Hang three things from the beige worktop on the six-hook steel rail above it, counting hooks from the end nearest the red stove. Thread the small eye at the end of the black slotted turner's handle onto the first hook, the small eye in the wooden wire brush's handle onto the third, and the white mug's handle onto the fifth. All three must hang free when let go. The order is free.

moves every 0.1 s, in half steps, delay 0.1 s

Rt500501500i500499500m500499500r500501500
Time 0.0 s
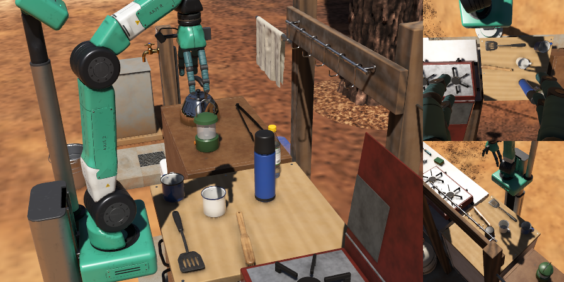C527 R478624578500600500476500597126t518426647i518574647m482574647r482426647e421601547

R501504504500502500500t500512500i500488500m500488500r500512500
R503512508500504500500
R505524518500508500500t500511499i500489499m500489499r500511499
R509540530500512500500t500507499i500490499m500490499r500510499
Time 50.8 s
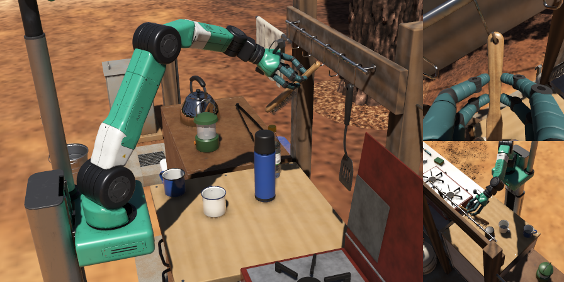C527 R559651643587548506489532406015t519488646i518518646m482516646r482487646e455600586

R512514489489490473500
R513514487485490474500
R514514488484490472500
R517514489484490472500
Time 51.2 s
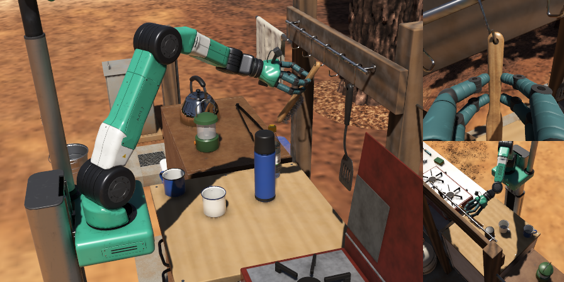C527 R562653642594533509500526404015t519488646i518518646m482516646r482487646e456601586

R517512489484490472500
R518510488483490471500
R519510489483492471500
R520508491484494472500
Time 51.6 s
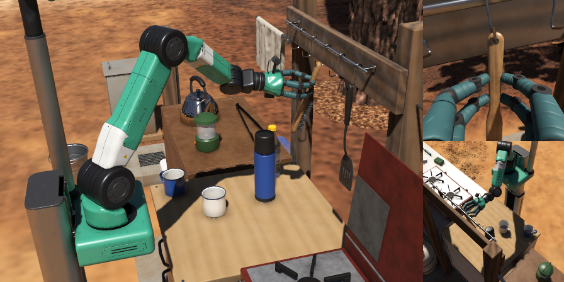C527 R565656639598514513512513402015t519488646i518518646m482516646r482487646e460603587

R519506492486494476500
R516504492488496479500
R513502494492498484500
R509502499495500489500
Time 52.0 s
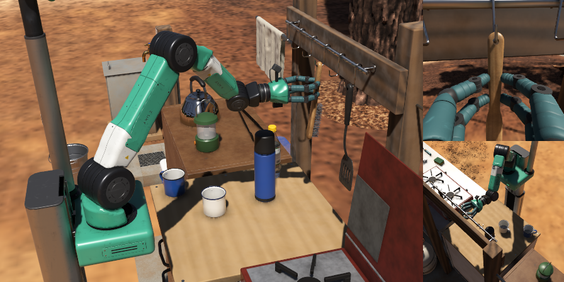C527 R569657638599498517517500401015t519488646i518518646m482516646r482487646e465608589

hold
hold
hold
R499498498
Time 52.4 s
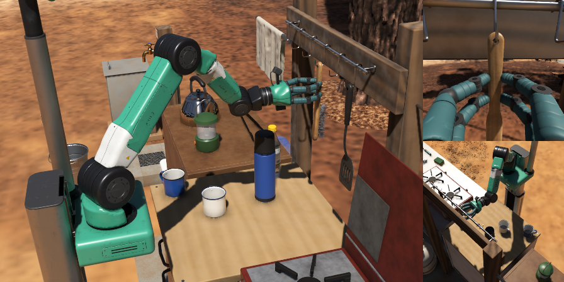C527 R570657637598493517517497401015t519488646i518518646m482516646r482487646e467610590

hold
Rt500513494i500480492m500483493r500515494
Rt500499500i500499500m500499500r500501500
Rt500498500i500502500m500502500r500498500
Rt500496500i500504500m500504500r500496500
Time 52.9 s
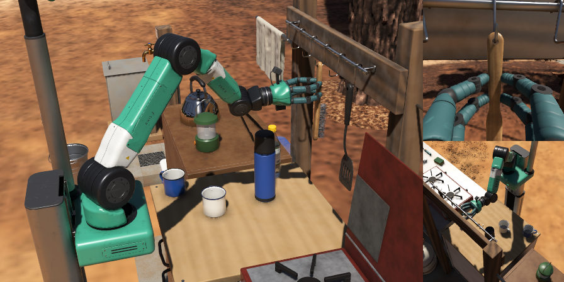C527 R570657637598493517517497401017t519486646i518519646m482517646r482486647e467610590

Rt500489500i500510500m500510500r500488500
Rt500475500i500524500m500524500r500475500
Rt500468500i500531500m500532500r500467500
Rt500463500i500536500m500537500r500463500
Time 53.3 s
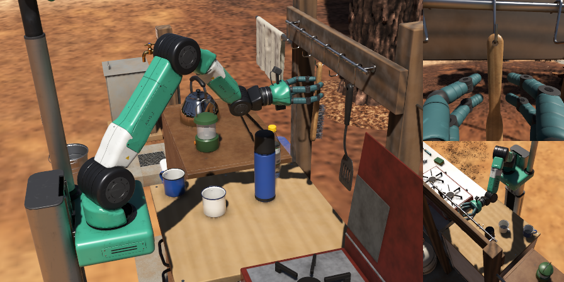C527 R570657637598493517517497401050t519468647i518534647m482532647r482469647e467610590

Ri500523499m500524499
Rm500513499
hold
hold
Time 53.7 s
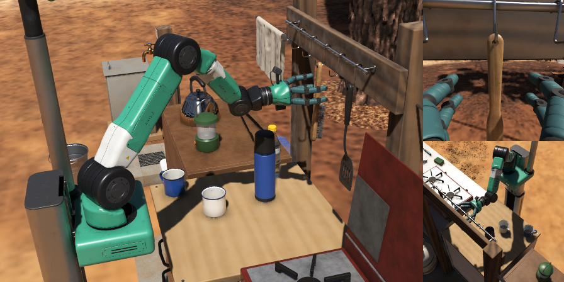C527 R570657637598493517517497401109t519438647i518562646m482561646r482439647e467610590

hold
hold
hold
hold
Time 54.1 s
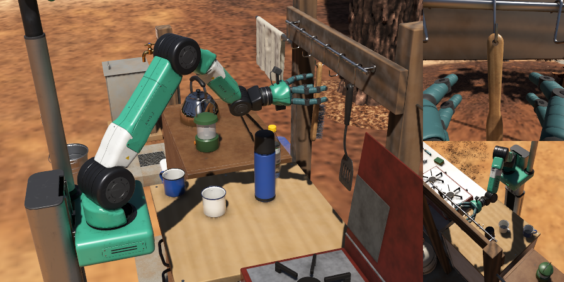C527 R570657637598493517517497401110t519437646i518563646m482562646r482438647e467610590

hold
hold
hold
hold
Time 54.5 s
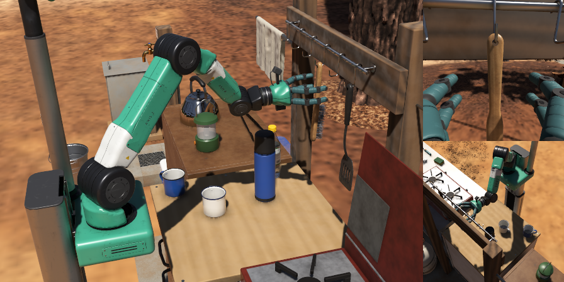C527 R570657637598493517517497401110t519437646i518563646m482562646r482438647e467610590

R496500501
R487500499
R471502496
R454504493498498501500
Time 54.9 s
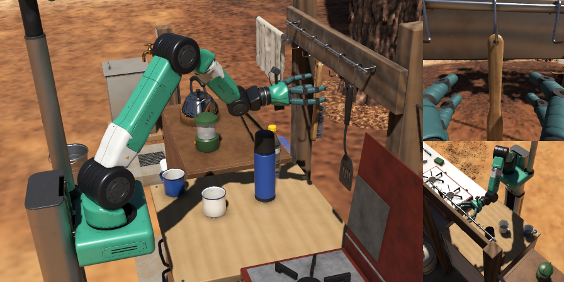C527 R568657637598493517517497401110t519437646i518563646m482562646r482438647e467609590

R432512493495496503500
R415522492488492508500
R404538497480484516500
R401554504470474523500
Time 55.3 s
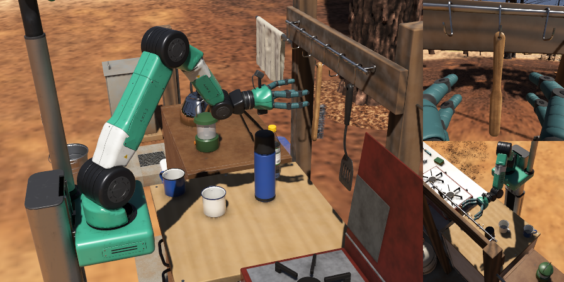C527 R553661636598499522522492403110t519437646i518563646m482562646r482438647e460604588

R402564508465466526500
R404568507463464527500
R404572505465464526500
R408576500466464525500
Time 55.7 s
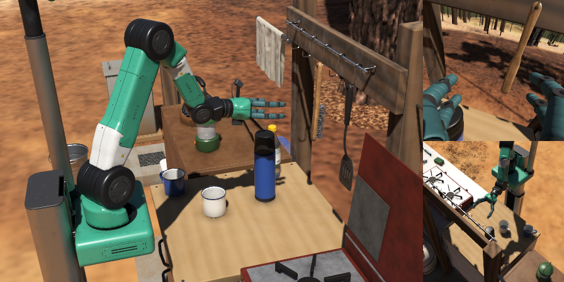C527 R532675638588524541547475415110t519437646i518563646m482562646r482438647e451597582

R415582495468464524500
R420586489471464525500
R426590487472466526500
R431594484475468527500
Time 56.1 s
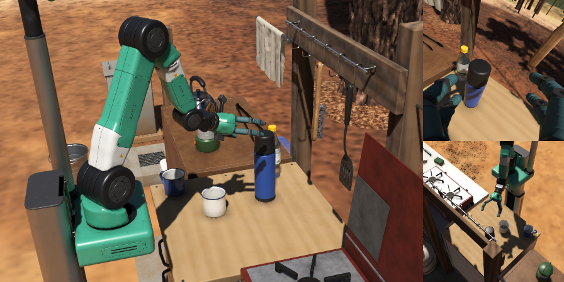C527 R513693637569548554571468437110t519437646i518563646m482562646r482438647e448594579

R437598482477470527500
R442604479479470529500
R445604477481470530500
R443604473485472532500
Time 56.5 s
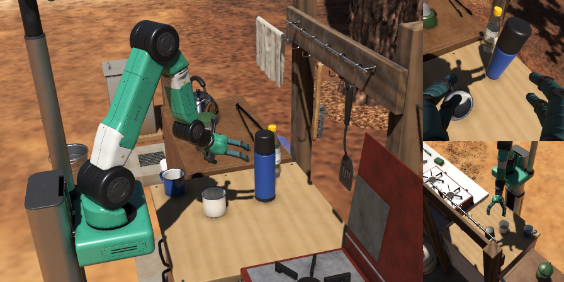C527 R499715633545569557588475460110t519437646i518563646m482562646r482438647e454598581

R443596473490474531500
R442588474492474532500
R449576486496478527500
R469564504500486517500
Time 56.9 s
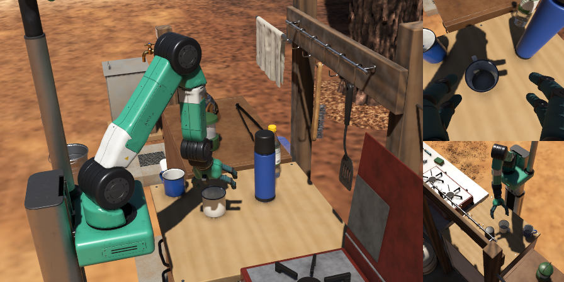C527 R486735627517580557598494479110t519437646i518563646m482562646r482438647e468608586

R484550516501492509500
R495532518
R500516510
hold
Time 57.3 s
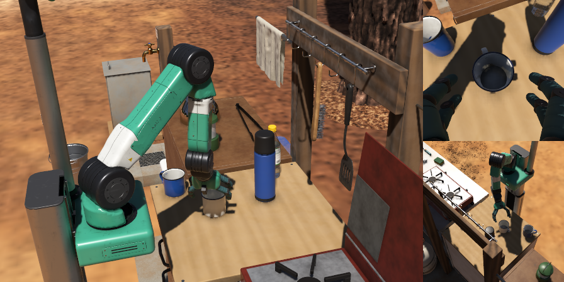C527 R483744630509581558599500484110t519437646i518563646m482562646r482438647e475618592

hold
hold
R501504504
R501510509
R504522517
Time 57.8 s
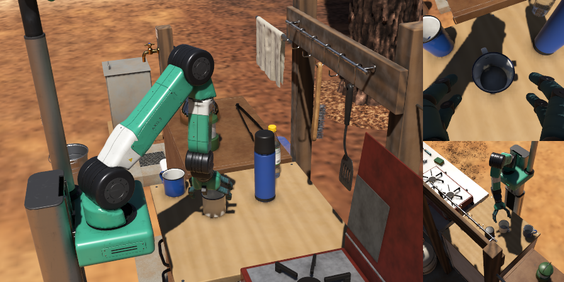C527 R483745630510581558599500484110t519437646i518563646m482562646r482438647e476619593

R504532524
R505538528
R503540529500498500500
R505534525
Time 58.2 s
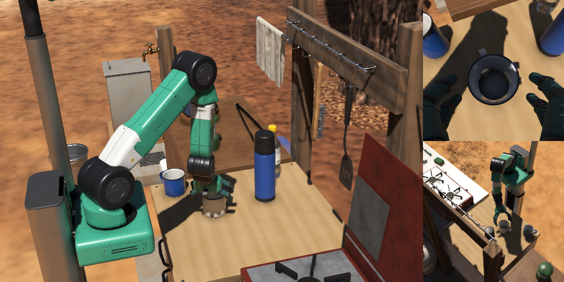C527 R484752636509581558599500484110t519437646i518563646m482562646r482438647e477625598

R503526519
R502520513
R501514509
R501508504
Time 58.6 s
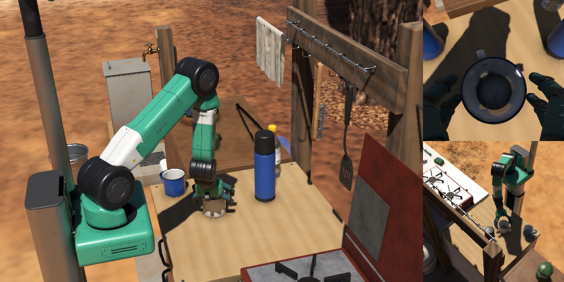C527 R484758639509581558599500485110t519437646i518563646m482562646r482438647e479631602

R501502502
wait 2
Rt500506500i500494500m500494500r500504499
hold
Ri500494500m500494500r500504500
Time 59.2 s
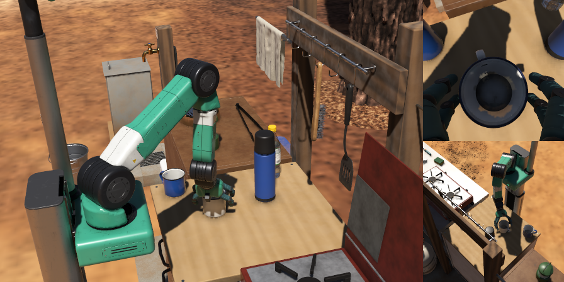C527 R484758640509581558599500485108t519438646i518562646m482561646r482439647e479632603

Rt500502500i500494500m500494500r500506500
Ri500494500m500494500r500506500
Rt500502500i500494500m500494500
Rt500503500i500494500m500494500r500505500
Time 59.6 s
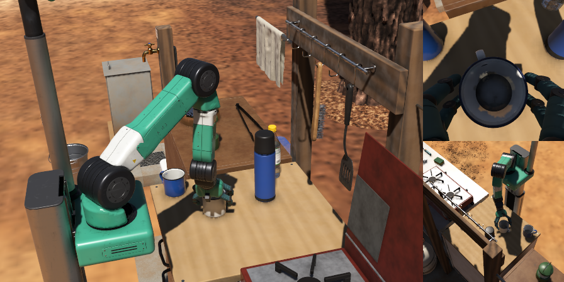C527 R484758640509581558599500485095t519443646i518554646m482553646r482446646e479632603

Rt500504500i500494500m500494500r500506500
Rt500504500i500494500m500494500r500506500
Rt500504500i500494500m500494500r500506500
Rt500504500i500494500m500495500r500506500
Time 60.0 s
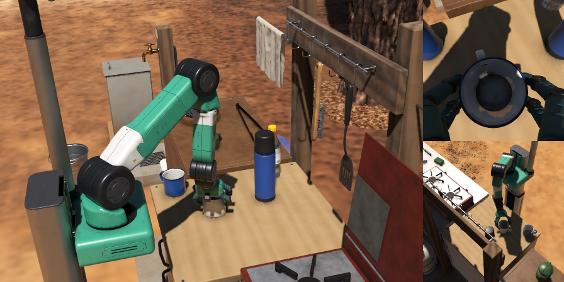C527 R484758640509581558599500485084t519447646i518547646m482546646r482452646e479632603

Rt500505500i500494500m500494500r500506500
Rt500505500i500495500m500500501r500501500
Rt499500500i500499500m500499500
Rt500506501i500490500m500489500r500511500
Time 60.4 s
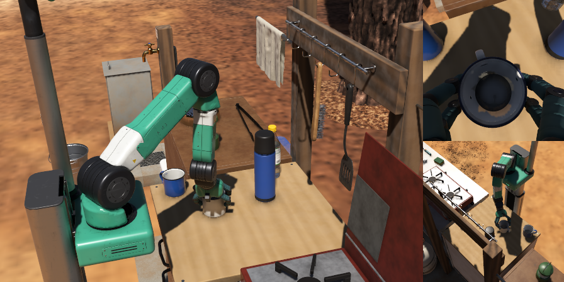C527 R484758640509581558599500485075t519452646i518543646m482545647r482454646e479632603

Rt500513500i500480498m500478497r500521498
Rt500518498i500473495m500473495r500528496
Rt500517498
Rt500515499m500473495
Ri500473495
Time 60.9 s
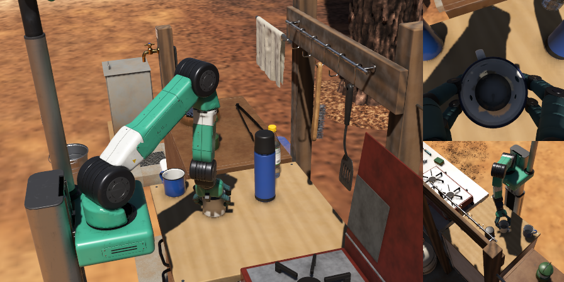C527 R484758640509581558599500485070t519455646i518542646m482543647r482456646e479632603

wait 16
R500498500
R500492500
R500482500
R500468500
R500456500
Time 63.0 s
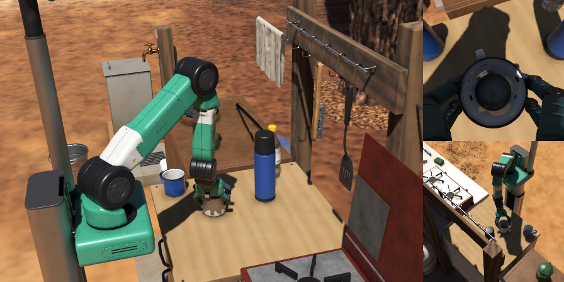C527 R484756640509581558599500485070t519455646i518541646m482543647r482456646e478630602

R500446500
R500446500
R500452500
R500464500
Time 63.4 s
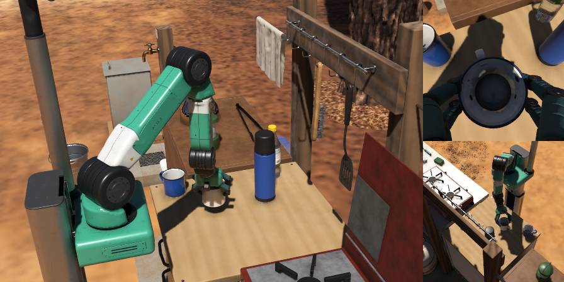C527 R484746640509581558599500485070t519455646i518541646m482543647r482456646e473620598

R500476500
R500488500
hold
hold
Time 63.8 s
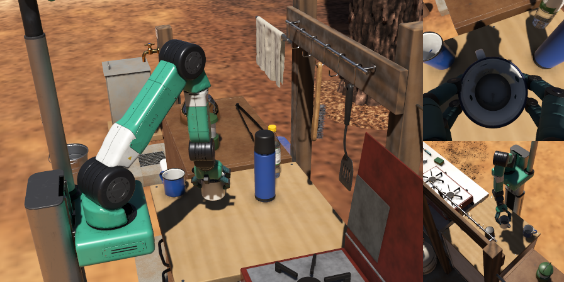C527 R485741640509581558599500485070t519455646i518542646m482543647r482456646e470615595

R499490503501500502500
R496478505502500503500
R494460509503498505500
R492440513504496507500
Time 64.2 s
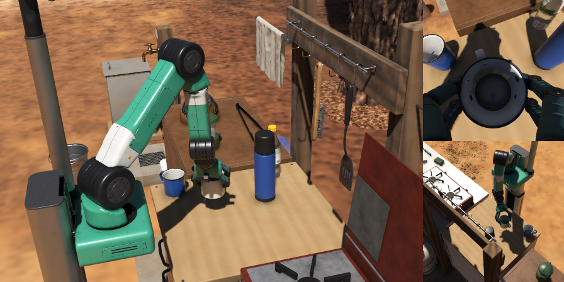C527 R484739640508580559599501485070t519455646i518541646m482543647r482456646e469614594

R497416517503498505500
R502398518505502504500
R516386523507508500500
R529384531512514497500
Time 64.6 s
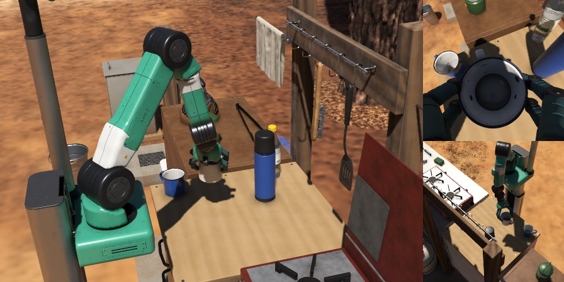C527 R483722644505579561599505486070t519455646i518541646m482543647r482456646e460602585

R536386543518520495500
R540392552522524497500
R543398560528528498500
R547402565532530498500
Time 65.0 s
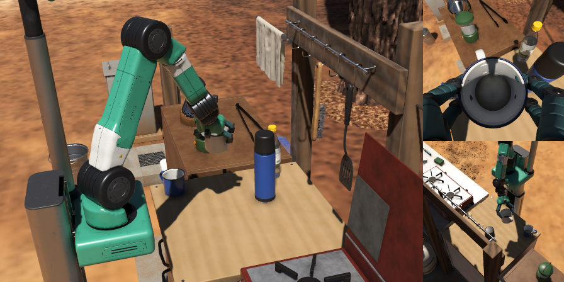C527 R491698652515571569596505474070t519455646i518542646m482543647r482456646e448594576

R548408567536530500500
R552408566537530501500
R555408564541532504500
R556404558542536505500
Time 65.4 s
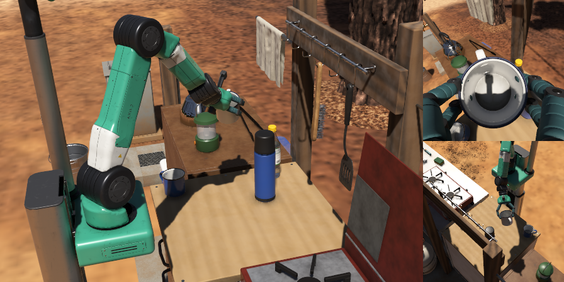C527 R501678667531553579588514455070t519455646i518542646m482543647r482456646e445592576

R556402551542538505500
R559400544543540507500
R567404534542538508500
R575408524538534510500
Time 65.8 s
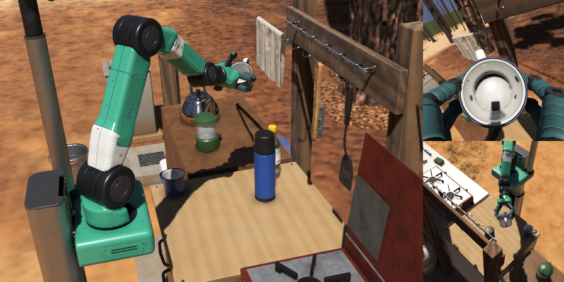C527 R516654679554528580570537439070t519455646i518542646m482543647r482456646e444594580

R578426515527524508500
R577444506516514506500
R567462498
R554474495503504501500
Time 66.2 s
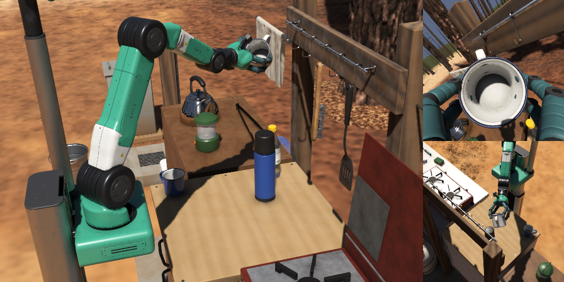C527 R530640682564519575559551437070t519455646i518542646m482543647r482456646e447595582

R539484493
R523490494
R511496495
R503498498
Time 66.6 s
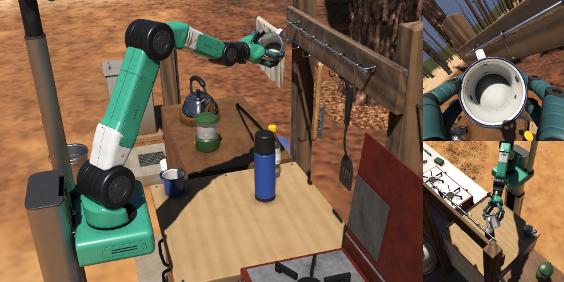C527 R539636681565518574558552437070t519455646i518542646m482543647r482456646e451597582

hold
hold
R502502499
R503504498
R508510494
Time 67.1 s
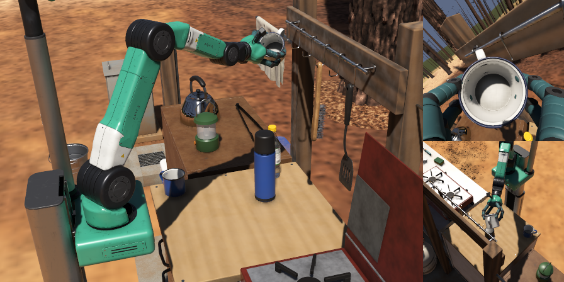C527 R540636681565518574558552437070t519455646i518542646m482543647r482456646e451597582

R512514492
R516518492502500499500
R518520490
R517520489
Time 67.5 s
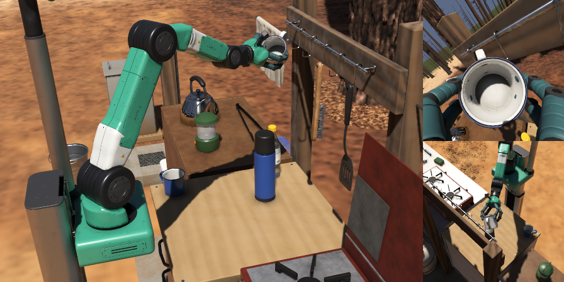C527 R542639679565517574558552437070t519455646i518542646m482543647r482456646e453598583

R518520488499500498500
R520518491499498496500
R524518496500494493500
R526516499499492491500
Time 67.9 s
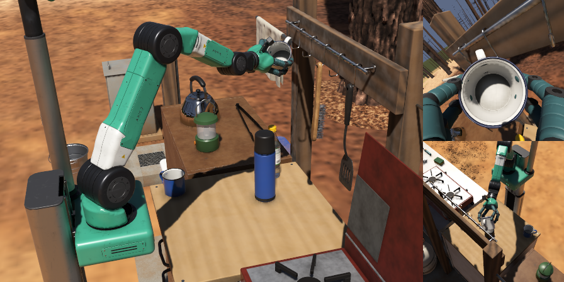C527 R547643677565516575560550437070t519455646i518542646m482543647r482456646e458601583

R528514498499492488500
R523516499501490487500
R522518500505490487500
R518520502509490484500
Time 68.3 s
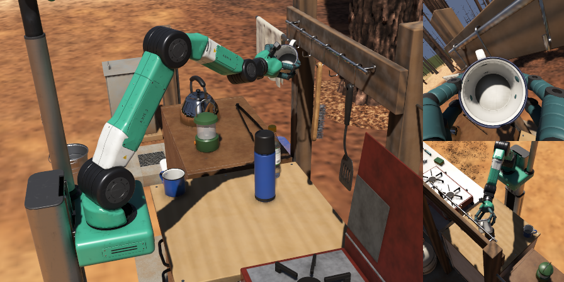C527 R551646677561512578567546441070t519455646i518541646m482543647r482456646e462603584

R514520503513488484500
R511518502513488484500
R511518502513490487500
R508514502509492489500
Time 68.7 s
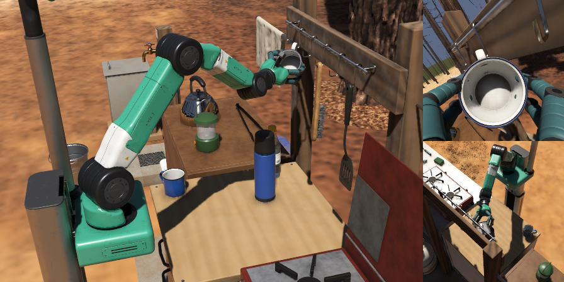C527 R554650678555499584576542450070t519455646i518542646m482543647r482456646e470609586

R506512501508494490500
R506510501507494493500
R506510501506494494500
R506506501506496494500
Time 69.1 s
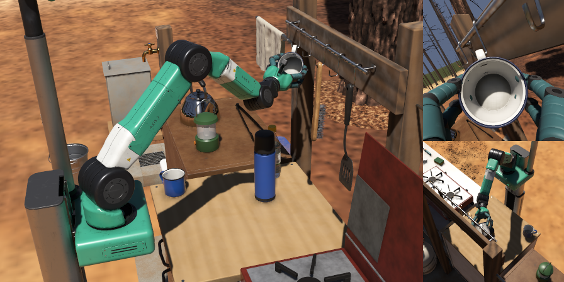C527 R556653678550490586581539457070t519455646i518542646m482543647r482456646e475615588

R504506502504498495500
hold
hold
hold
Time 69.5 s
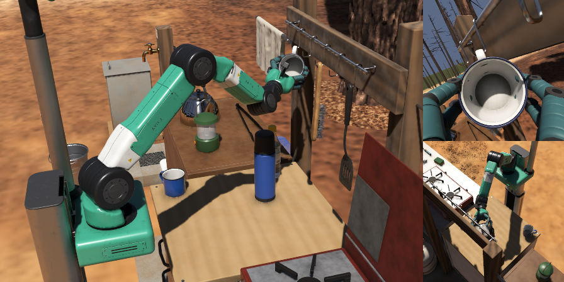C527 R557654679548486587584537460070t519455646i518541646m482543647r482456646e477617589

Rt500507500i500486498m500486498r500513499
R500502500t500501500i500500501m500500501r500501500
Rt500498500i500502500m500502500r500498500
Rt500496500i500504500m500504500r500496500
Rt500490500i500511499m500510499r500490500
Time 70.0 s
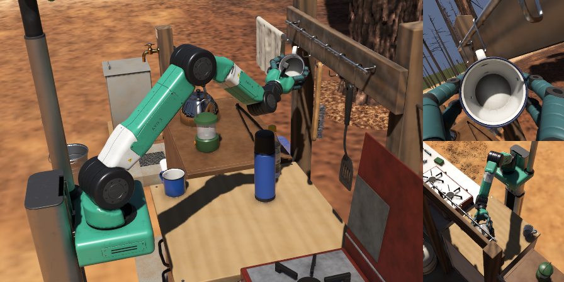C527 R557654679548486587584537460075t519453646i518544647m482546647r482455646e478617589

Rt500482500i500521499m500519499r500481500
Rt500486500i500517500m500515500r500485500
Ri500509500r500492500
Rt500499500m500502500
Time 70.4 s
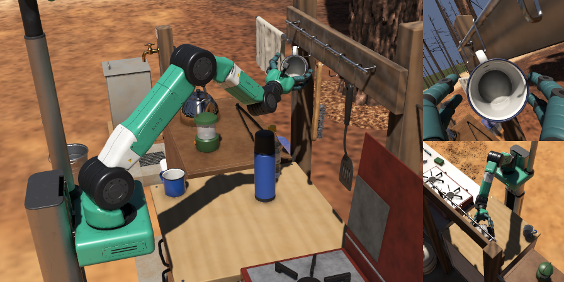C527 R557654679548486587583537460110t519437646i518563647m482562647r482438647e478617589

hold
Rt500501500
hold
hold
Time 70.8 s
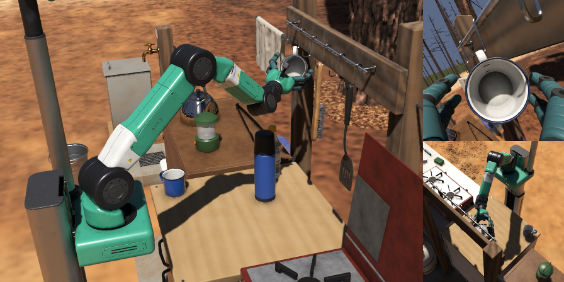C527 R557654679548486587583537460110t519437646i518563647m482563647r482438646e478617589

R500502500
hold
hold
hold
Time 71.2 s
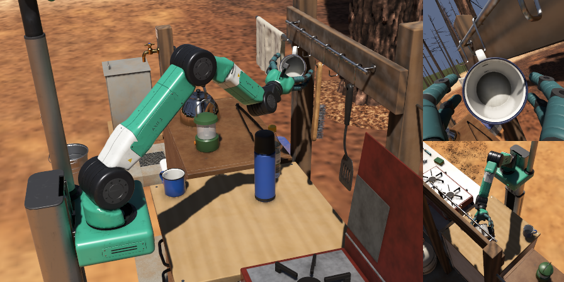C527 R557654679548486587583537460110t519437646i518563647m482563647r482438646e478618589

hold
hold
hold
hold
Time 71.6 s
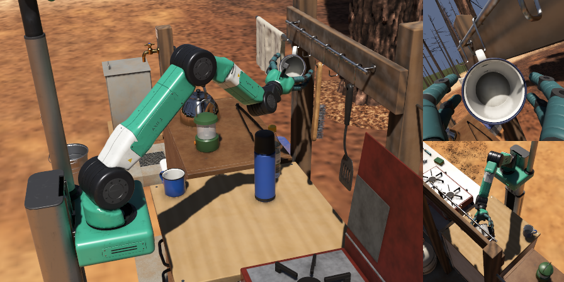C527 R557654679548486587583537460110t519437646i518563647m482563647r482438646e478618589

hold
R498500497
R496502491
R489502481
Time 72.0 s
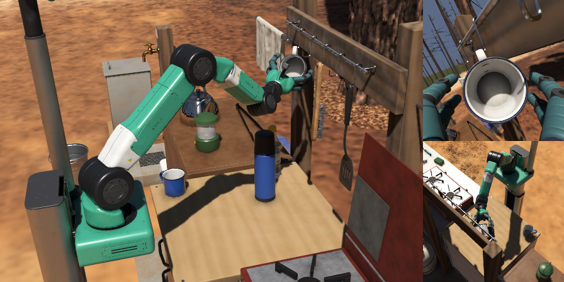C527 R556655678548486587583537460110t519437646i518563647m482563647r482438646e478617589

R484504470
R475506456
R466508446
R454508442
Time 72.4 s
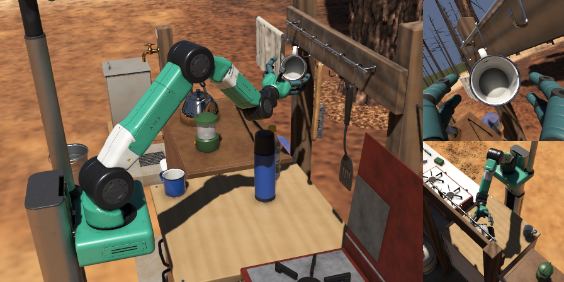C527 R552656671548486587583538460110t519437646i518563647m482563647r482438646e476614585

R440508447
R433504458
R428502469
R435502479500498500500
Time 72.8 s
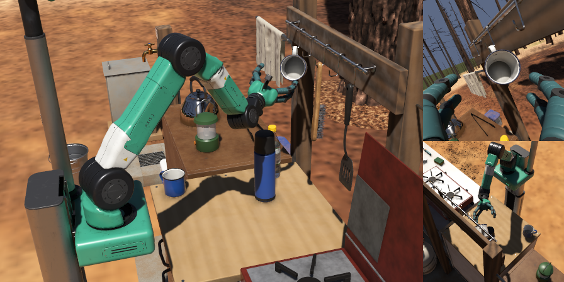C527 R539657660548486586583537459110t519437646i518563647m482563647r482438646e471607580

R444502482
R461500488
R476500492
R486500497
